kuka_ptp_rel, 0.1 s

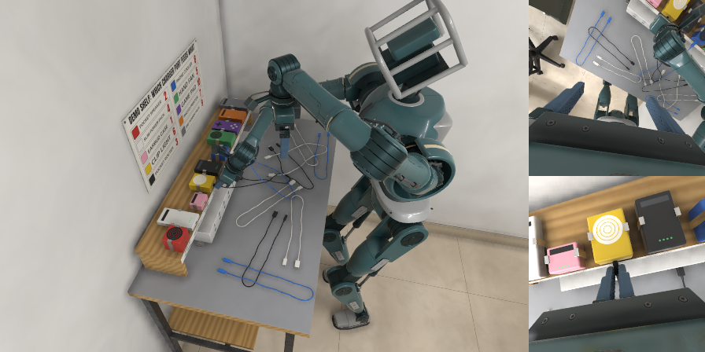R joints 79 12 -92 73 -131 79 -94, 612 -53 142, 50 -17 -85, -31 -95 0, 8. L joints 137 28 -105 92 -49 97 -119, 404 103 464, 0 0 -100, 0 -100 0, 110. Torso joints 423. Base. Camera 502 833 1060, -5 -70 -71, -100 8 -1

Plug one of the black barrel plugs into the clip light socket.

R: PTP_REL {A1 -0.01, A2 0.05, A3 -0.01, A4 0.10, A5 -0.01, A6 0.01, A7 0.03}
R: GRIP(21.4)
